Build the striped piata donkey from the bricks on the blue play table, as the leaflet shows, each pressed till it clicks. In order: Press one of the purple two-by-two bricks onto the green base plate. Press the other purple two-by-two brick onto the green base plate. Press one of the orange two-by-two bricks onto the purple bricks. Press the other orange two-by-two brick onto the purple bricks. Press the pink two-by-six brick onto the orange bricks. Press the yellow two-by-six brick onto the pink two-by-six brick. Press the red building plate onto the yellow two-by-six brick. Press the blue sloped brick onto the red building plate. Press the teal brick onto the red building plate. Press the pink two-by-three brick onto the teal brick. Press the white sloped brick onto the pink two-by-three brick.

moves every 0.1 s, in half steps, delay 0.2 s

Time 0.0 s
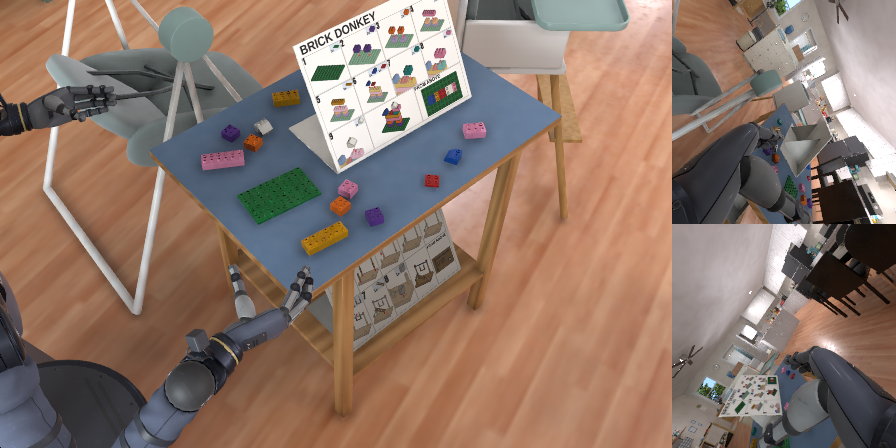C550 R471744428503493600600504497096t515488623i521606624m504606625r487607622l472604602e391803356 L373753544596493475474477406096t515512623i521394624m504394625r487393622l472396602e269801495

hold
R500496500 L500496500
R500488500e500488500 L500488500e500488500
R500478500e498476500 L500478500e500476498
R500468500e498466500 L500468500e500464498
R500458500e502460500 L500460500e500460502
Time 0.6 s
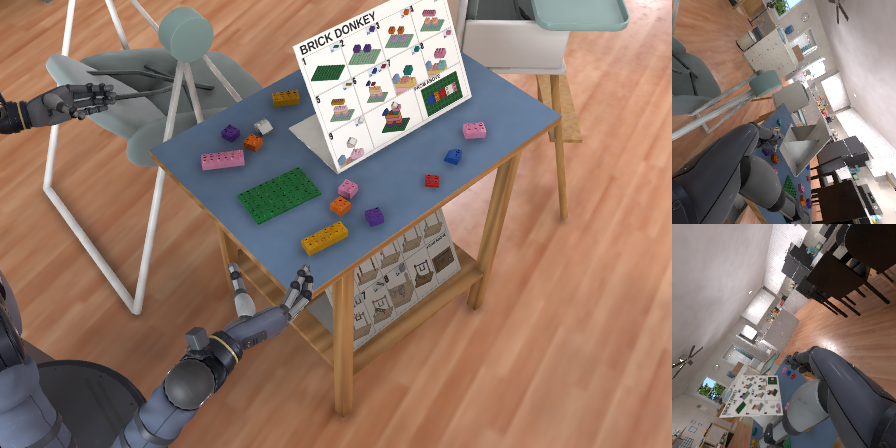C550 R471742428503493600600504497096t515488623i521606624m504606625r487607622l472604602e392802356 L373751544596493475474477406096t515512623i521394624m504394625r487393622l472396602e269800495

R500448500e506456499 L500450500e504458507
R500448500e508456500 L500446500e504458509
R500454500e504458501 L500452500e501458504
R500458500e500458500 L500458500e500458500
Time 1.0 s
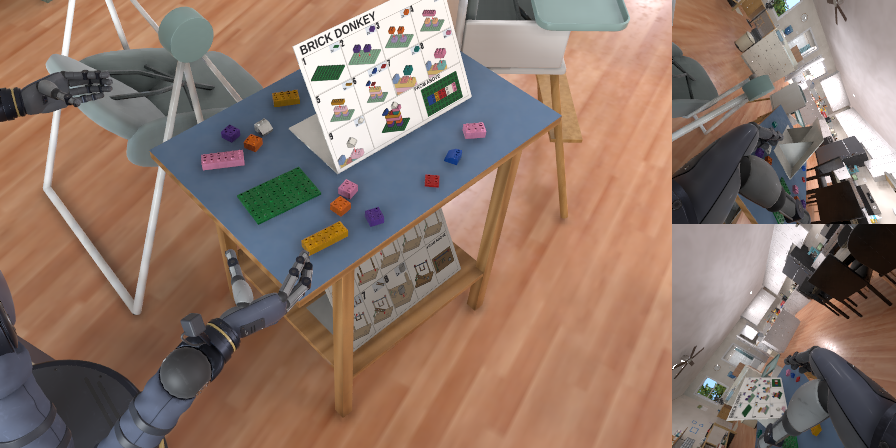C550 R471732428503493600600504497096t515488623i521606624m504606625r487607622l472604602e392794356 L373742544596493475474477406096t515512623i521394624m504394625r487393622l472396602e270792495

R500458500e498458500 L500460500e500458498
R500458500e500458500 L500458500e500458498
R500460500e498458500 L500460500e499458496
R500460500e498458500 L500460500e500458498
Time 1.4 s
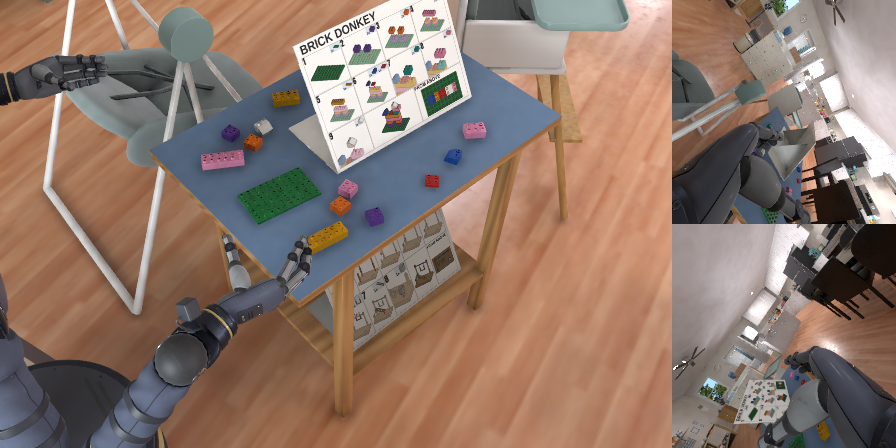C550 R471723428503493600600504497096t515488623i521606624m504606625r487607622l472604602e393784356 L374732544596493475474477406096t515512623i521394624m504394625r487393622l472396602e270783496

R500458498e500458500 L500458500e500458500
R500456500e500458500 L500456500e500458500
R500456500e500458500 L500456500e500458498
R500458500e498458500 L500458500e500458498
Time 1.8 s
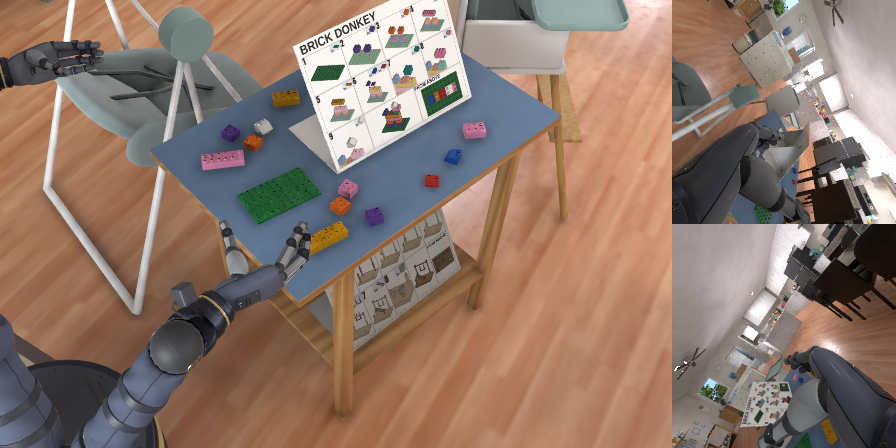C550 R471714428503493600600505497096t515488623i521606624m504606625r487607622l472604602e393775356 L374723544596493475474477406096t515512623i521394624m504394625r487393622l472396602e270774496

R500458500e498458500 L500458500e500458498
R500456500e500456500 L500456500e500456500
R500456500e500456498 L500456500e498456500
R500458500e500458498 L500458500e498456499
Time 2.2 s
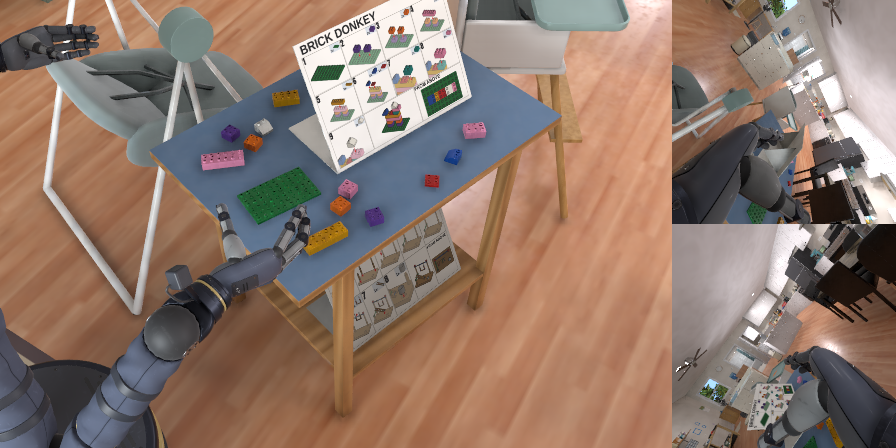C550 R471705428503493600600504497096t515488623i521606624m504606625r487607622l472604602e393766356 L374714544596493475474477406096t515512623i521394624m504394625r487393622l472396602e270765496

R498462500e496460501 L500462498e497458497
R500468500e492462500 L500468500e496460491
R500478500e492470500 L500478500e498468490
R500490500 L500490500e499484494
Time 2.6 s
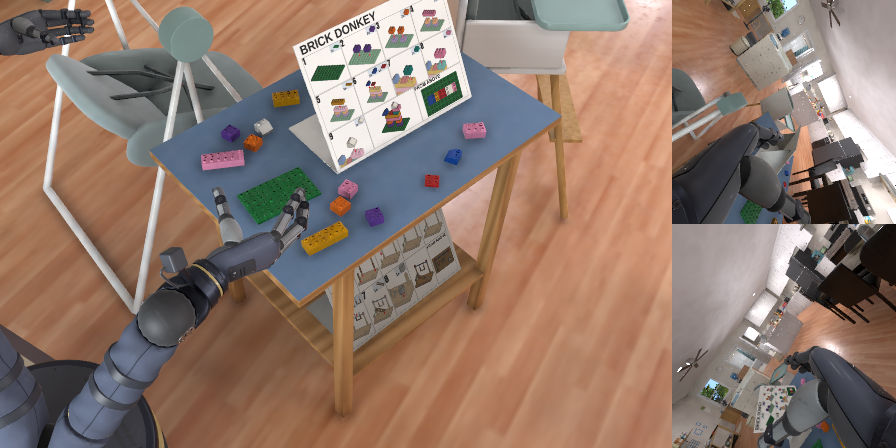C550 R471696428503493600600504497096t515488623i521606624m504606625r487607622l472604602e392757356 L374705544596493475474477406096t515512623i521394624m504394625r487393622l472396602e270755496

hold
hold
hold
hold
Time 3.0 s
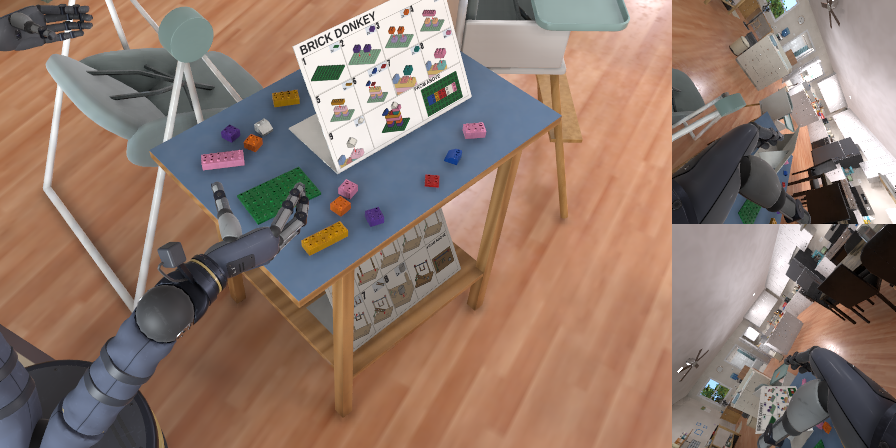C550 R471694428503493600600505497096t515488623i521606624m504606625r487607622l472604602e391753356 L374704544596493475474477406096t515512623i521394624m504394625r487393622l472396602e269751494

B500500498
B502500491
B504500480
R501500498 B506500468
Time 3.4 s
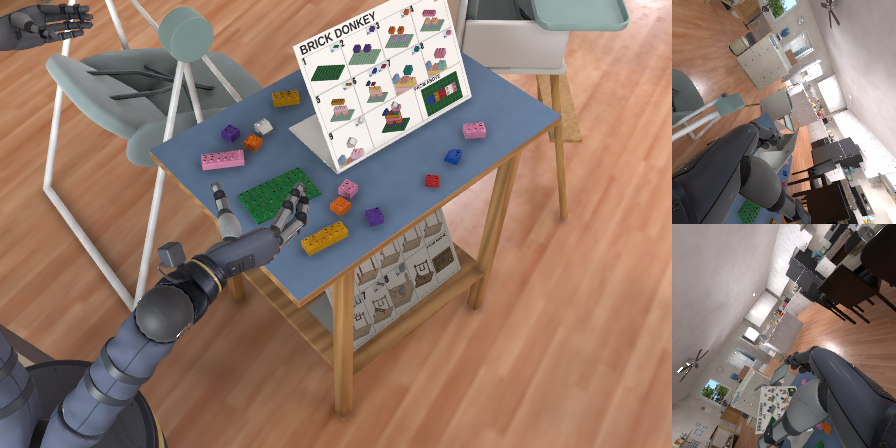C550 R471694428504493600600504497096t515488623i521606624m504606625r487607622l472604602e391753356 L374703544596493474473477406096t515512623i521394624m504394625r487393622l472396602e269751495

L504500499 B507500457
B509500447
R500500498 B511499438
B513499431
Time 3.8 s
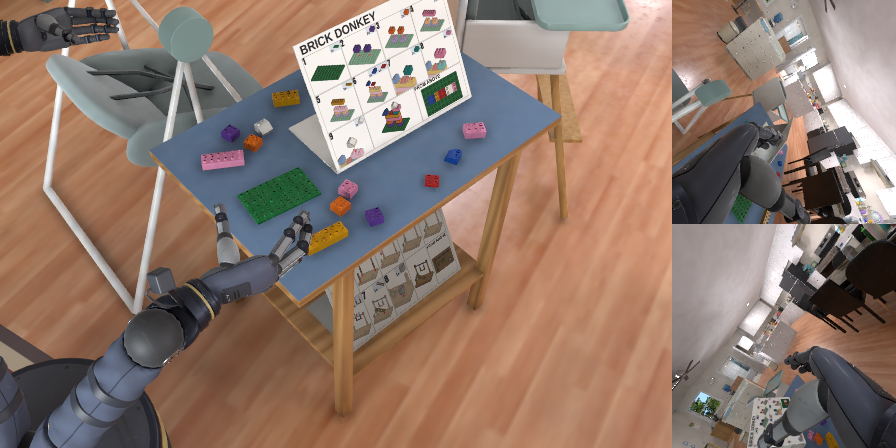C550 R473694414514493599599504486096t515488623i521606624m504606625r487607622l472604602e387753352 L389703539593493464464477410096t515512623i521394624m504394625r487393622l472396602e278751500

R501500498 L502500500 B513499426
B514499423
L500498498 B514499422
B514499422
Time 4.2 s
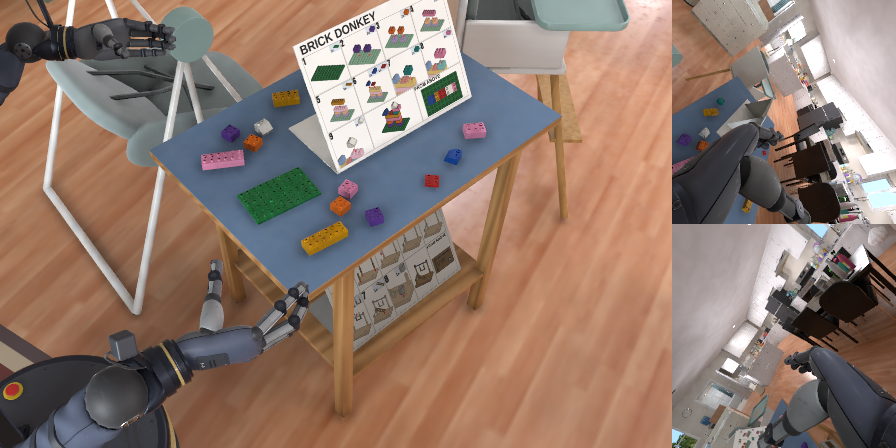C550 R473694385534493594594505466096t515488623i521606624m504606625r487607622l472604602e376753343 L417704526584493446446477419096t515512623i521394624m504394625r487393622l472396602e299751510

B514499424
B513499428
B512499435
B510499442
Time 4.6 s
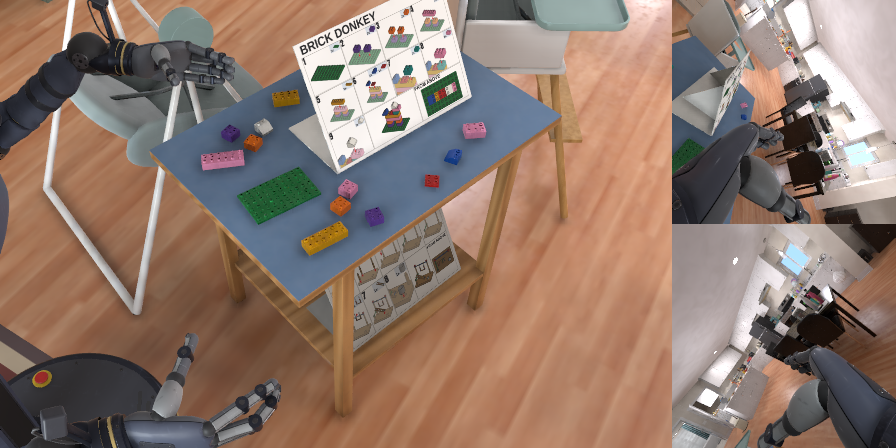C550 R465694355555493583584504445096t515488623i521606624m504606625r487607622l472604602e362753336 L443703504569493428429477434096t515512623i521394624m504394625r487393622l472396602e326751516

B509499451
R500500502 B507500461
L499500502 B505500473
B503500484
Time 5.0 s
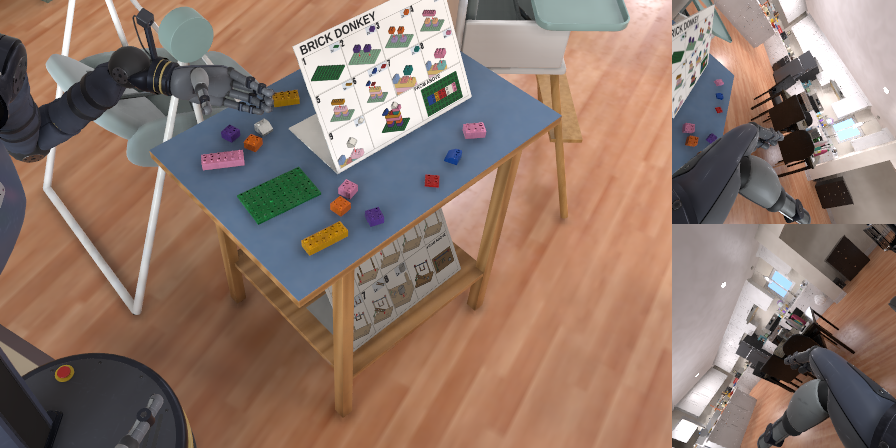C550 R456694334568493573573504432096t515488623i521606624m504606625r487607622l472604602e350753333 L459703485556493418419477446096t515512623i521394624m504394625r487393622l472396602e346751517

R501498504 L497500505 B503500495
B510500506
B523500516
B537501525
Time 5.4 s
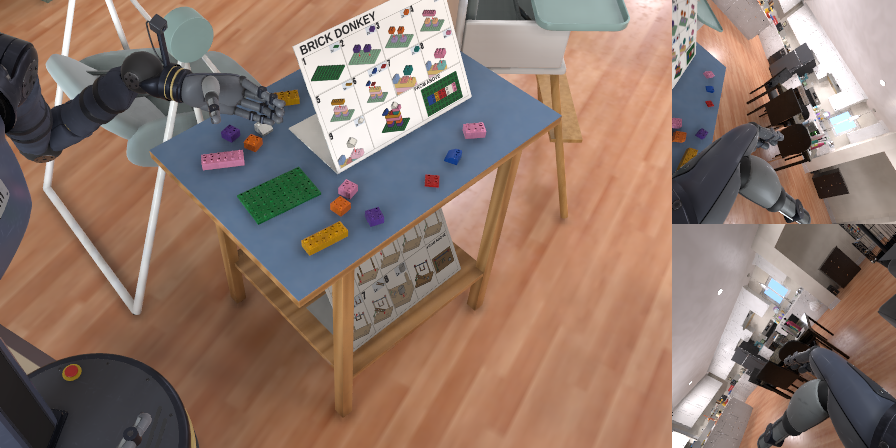C550 R454694330571493570571504429096t515488623i521606624m504606625r487607622l472604602e346753332 L462703481553493415417477450096t515512623i521394624m504394625r487393622l472396602e353751517

B549501532
R511504501 B557502536
B561502539
L499500502 B562502540
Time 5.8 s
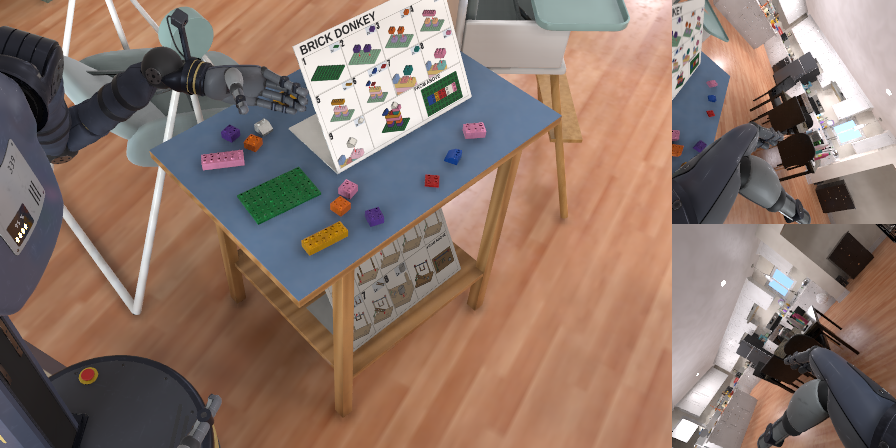C550 R478694337565493575576504435096t515488623i521606624m504606625r487607622l472604602e367753331 L475703488559493420421477443096t515512623i521394624m504394625r487393622l472396602e361751515

B560502538
B554502535
B545501528
B533501520
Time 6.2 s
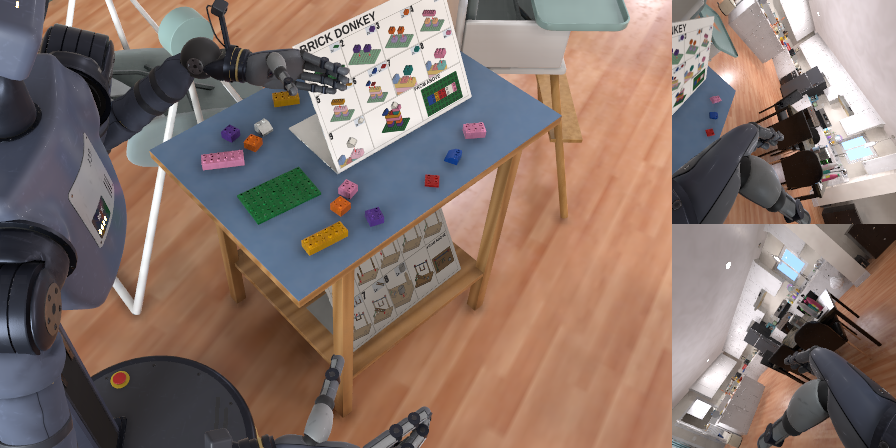C550 R514694351556493583583505444096t515488623i521606624m504606625r487607622l472604602e404753332 L493703501568493427428477435096t515512623i521394624m504394625r487393622l472396602e376751515

R491496498 L493496498 B519500512
R489496497
hold
hold
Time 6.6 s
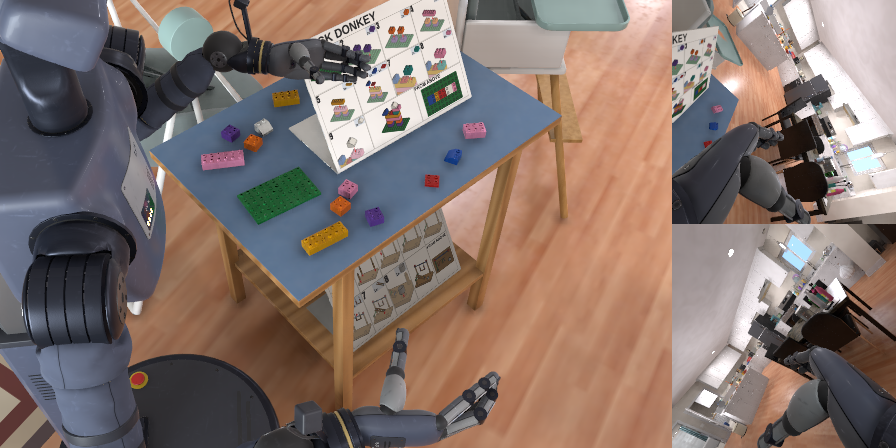C550 R531694360551493586586505449096t515488623i521606624m504606625r487607622l472604602e425753335 L502704508572493431432477431096t515512623i521394624m504394625r487393622l472396602e385751515

hold
hold
hold
hold
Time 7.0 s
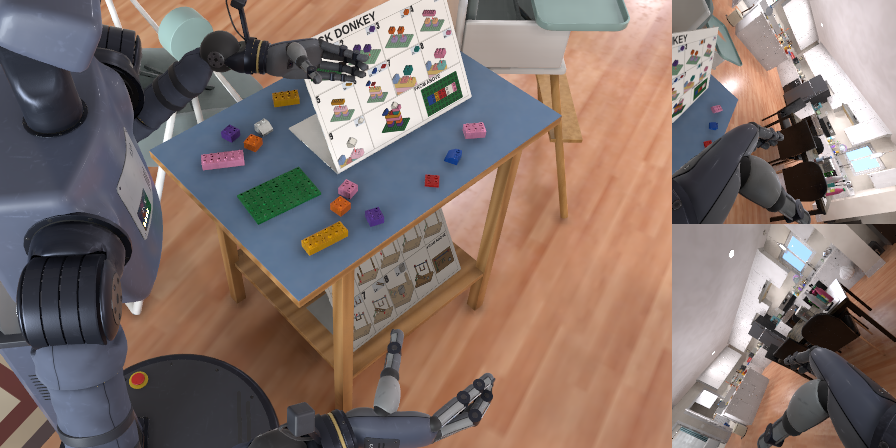C550 R529694359552493585586504449096t515488623i521606624m504606625r487607622l472604602e425753335 L501703507572493431431477431096t515512623i521394624m504394625r487393622l472396602e385751515

hold
Li499500500m500504500
Li498500500m500524497r500516501l500505502
Li496500500m501551480r500543492l502529507
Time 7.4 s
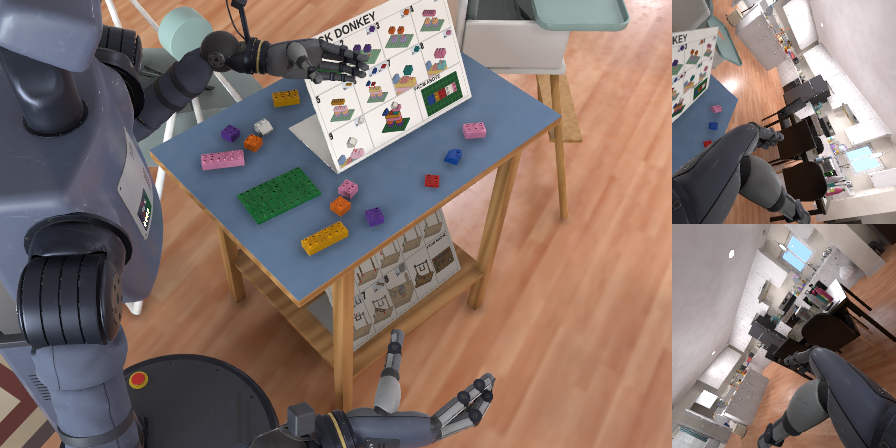C550 R529694359552493585586504449096t515488623i521606624m504606625r487607622l472604602e425753335 L500703507572493431431477431096t515512623i521394624m504394625r487393622l472396602e386751515

Li495500500m502555456r502563465l506558491
Lm502535456r503549448l507559464
Lm501513472r502523457l505534455
Lr501504479l501508466
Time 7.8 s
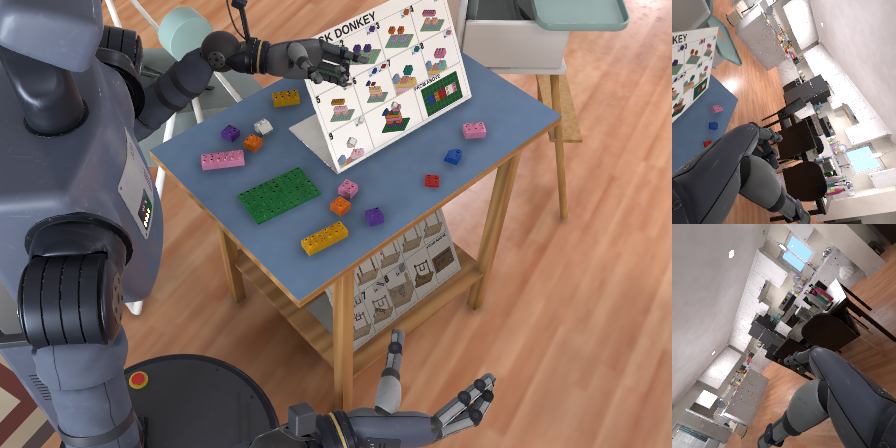C550 R529694359552493585586504449096t515488623i521606624m504606625r487607622l472604602e425753335 L501703507572493431431477431074t515512623i516395624m505451595r488449602l475441604e386751515

Lm500501495l500500488
L500502500t500498501i500502501r500499496l500500495
L500518498502496501500t500490501i500511501
L501542496507492504500t500488501i500512501
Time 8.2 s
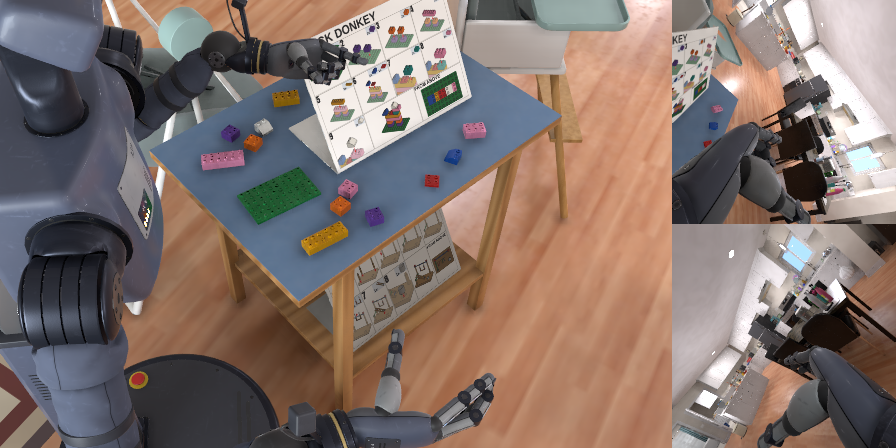C550 R529694359552493585586504449096t515488623i521606624m504606625r487607622l472604602e425753335 L501703507572493431431477431071t515512623i515396624m506456576r490461570l479462562e386751515

L500564494513484509500t500487501i500512500r500500499
L500582492518478514500i500510500
L499588490519474518500i500504500e474510424
L502586491520472520500t500497498i500504500e475502442
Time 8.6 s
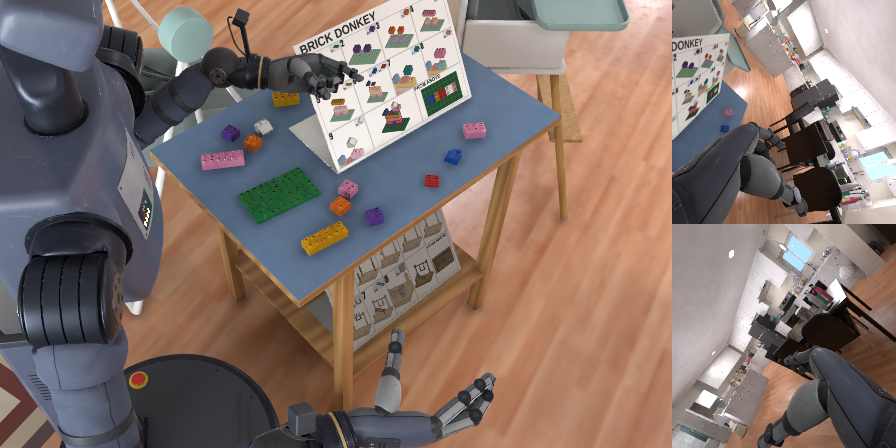C550 R529694359552493585586504449096t515488623i521606624m504606625r487607622l472604602e425753335 L501714507578501437439479424050t515498627i515410626m506456574r490460567l478461560e382753508

L503580495520472520500t500492499i500503500e486504446
L503576497518472520500t500496500i500507500m500500499r500500499l501500499e497508439
L507574496516472523500t500499500i500501500m500501500e509510438
L509570496514470523500t500497500i500503500e518510442
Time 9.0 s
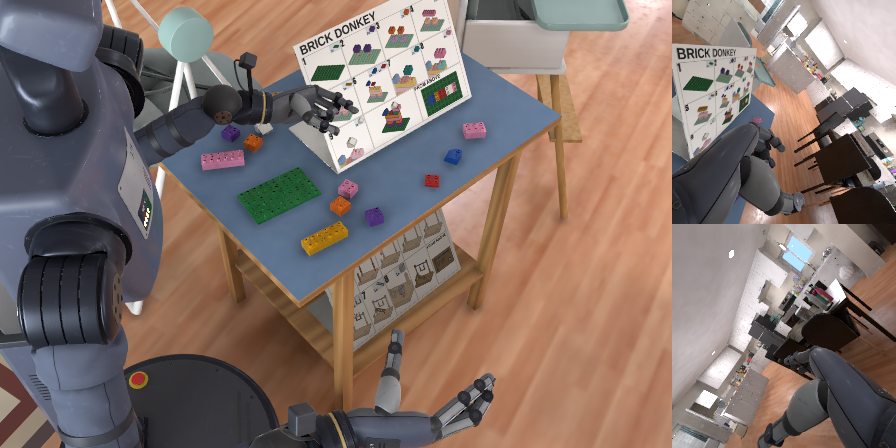C550 R529694359552493585586505449096t515488623i521606624m504606625r487607622l472604602e425753335 L502733506587520455458484411041t515492624i515416626m506456574r490460566l478461560e378754494

L510568498514470523500t501483498i501514498m500500498r500500498l500499498e524510448
L512568499512470524500t500497500i500499500m500499500r500500501l500500501e530510457
L514566498510472524500r500500501l500500501e537510468
L516566498509472527500m500500501e542510479
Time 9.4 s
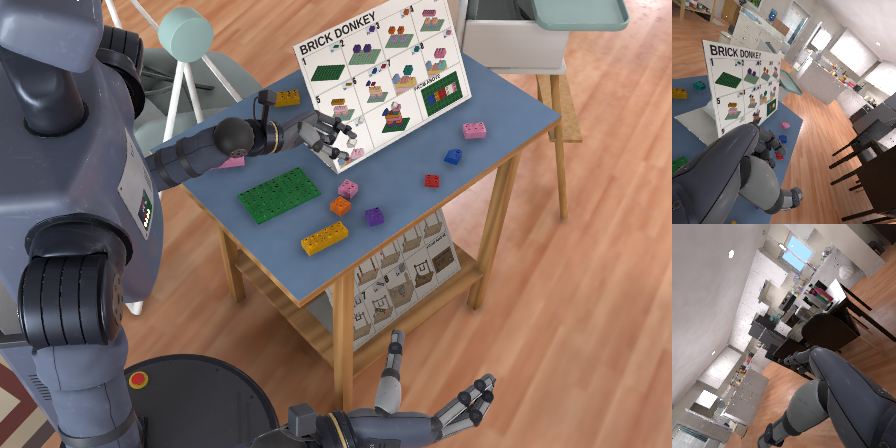C550 R529694359552493585586505449096t515488623i521606624m504606625r487607622l472604602e425753335 L504749506589539478481489403027t516483624i516426625m506457573r490460565l479461558e380756482

L517568496507470527500e549512489
L517568496506470525500e555514498
L517572494505470526500e559514505
L516574490503470526500e563512511
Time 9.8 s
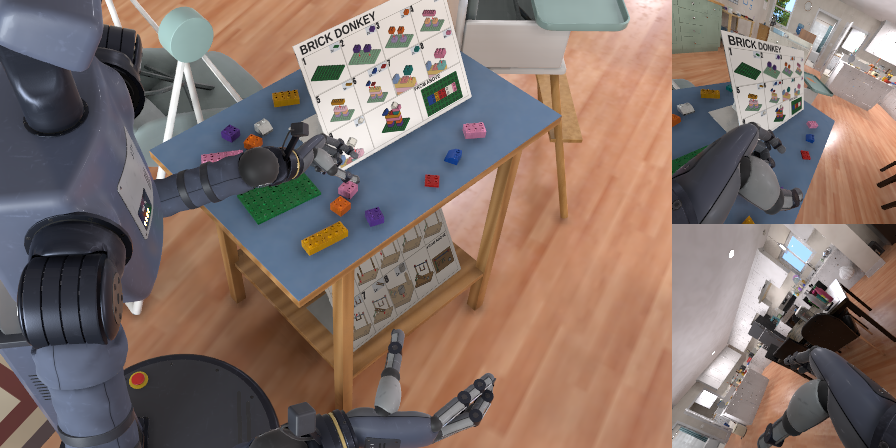C550 R529694359552493585586504449096t515488623i521606624m504606625r487607622l472604602e425753335 L507764506583556499504493400036t515488625i515418626m506456574r490460566l479461560e389758477

L514578482501472527500e564508517
L510582477500474525500e564506523
L512572484499478519500e560504526
L517554496499486513500e552502524
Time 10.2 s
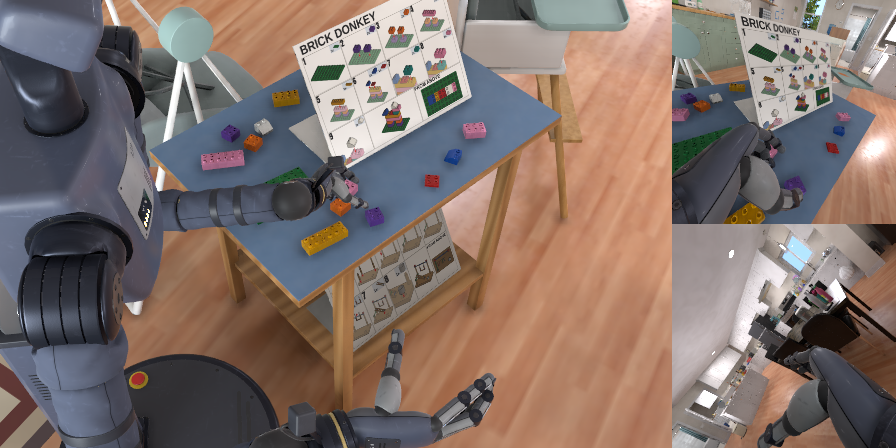C550 R529694359552493585586504449096t515488623i521606624m504606625r487607622l472604602e425753335 L509781504569570517526498403037t515488625i515418626m506456574r490460566l479461560e402761479

L513530501498494509500e533500516
L504512501
hold
hold
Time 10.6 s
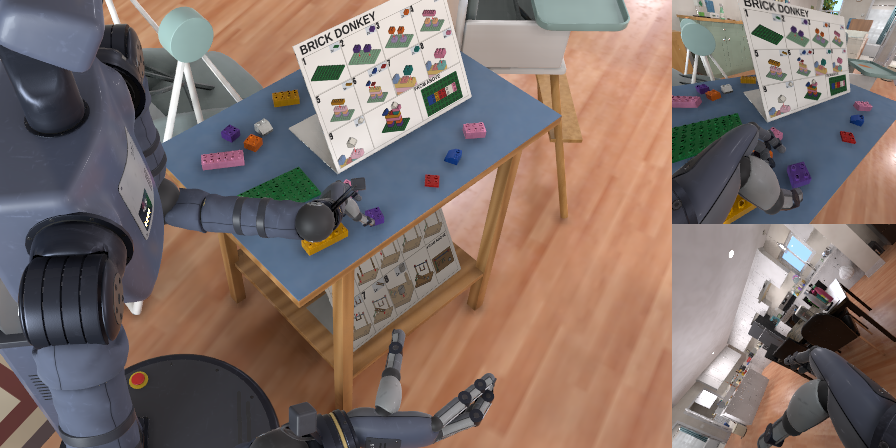C550 R529694359552493585586505449096t515488623i521606624m504606625r487607622l472604602e425753335 L512791503561575523535500406037t515488625i515418626m506456574r490460566l479461560e413761483

L509508504500498498500t500497500i500502500e510498516
L517520508t500494500i500504500e523498531
L521524511e528496536
L519524510t500496500i500505500e527496532
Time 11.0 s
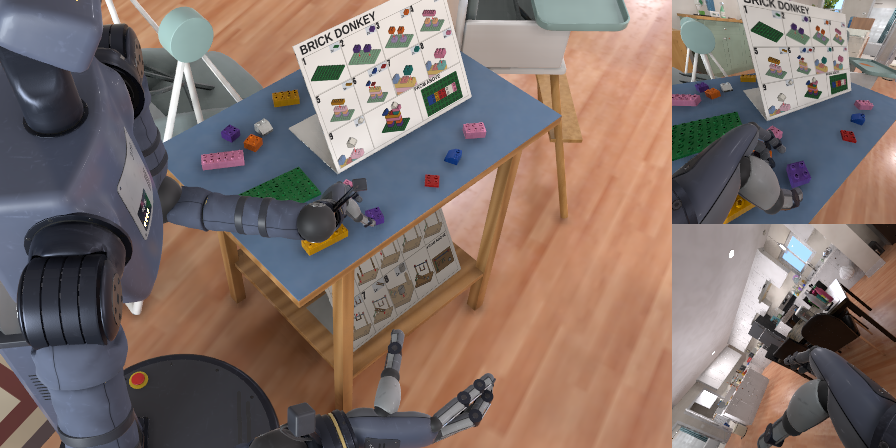C550 R529694359552493585586504449096t515488623i521606624m504606625r487607622l472604602e425753335 L513793503562575524536500407035t515487625i515418626m506456574r490460566l479461560e414761484

L516518506t500496500i500505500e520496520
L509514504i500505500
L504506501t500496500i500506500
Lt500496500i500506500
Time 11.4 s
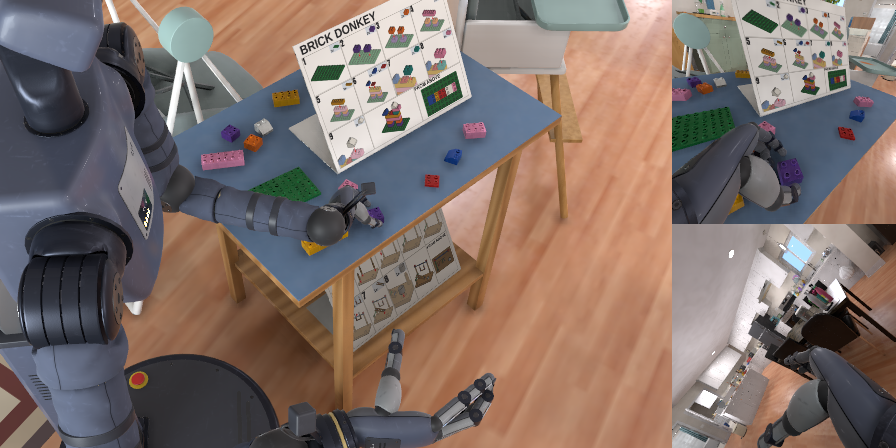C550 R529694359552493585586504449096t515488623i521606624m504606625r487607622l472604602e425753335 L517797505562575524536500407026t515481625i515424626m506456574r490460566l479461560e419760491

Lt499496500i499506500
L500500500t499496500i499506500
Lt500495500i500506500
Lt500495500
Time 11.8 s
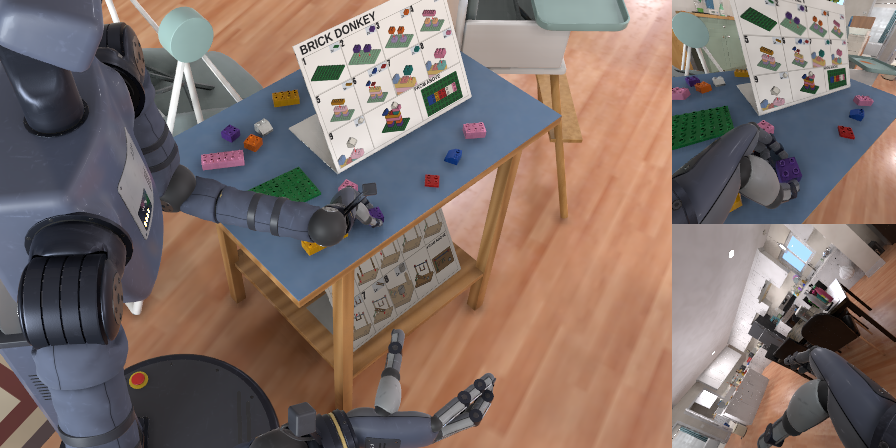C550 R529694359552493585586504449096t515488623i521606624m504606625r487607622l472604602e425753335 L517798505562575523536500407019t515477625i515431626m506456574r490460566l479461560e420760491

Lt501488497i502514496m500500499r500500499l500500499
Lt502475492i504526490m500500497r500500497l501500497
L500498500t504465485i506535483
L498482500t504465486i506533485m500500497r500500497
L493466504500498500500t504464485i506534484m500500497r500500497l501500497
